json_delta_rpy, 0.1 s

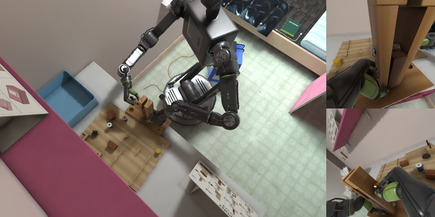R 521 182 165, -51 82 -27, 85 53 -1, 0, tips 18 38 125, 17 52 126, 6 44 65, -10 42 57, -22 42 52. L 483 242 40, 28 -50 -82, -86 -51 1, 26, tips 18 -19 124, 25 -76 126, 7 -45 63, -10 -42 56, -22 -42 51. Base. Camera 590 649 1261, -15 -33 -93, -91 41 1

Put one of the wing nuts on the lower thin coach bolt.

{"left": {"grip": 0.12, "thumb": {"thumb_x": -0.6, "thumb_y": 15.3, "thumb_z": 6.5}, "index": {"index_x": 1.1, "index_y": -14.7, "index_z": 6.5}}}
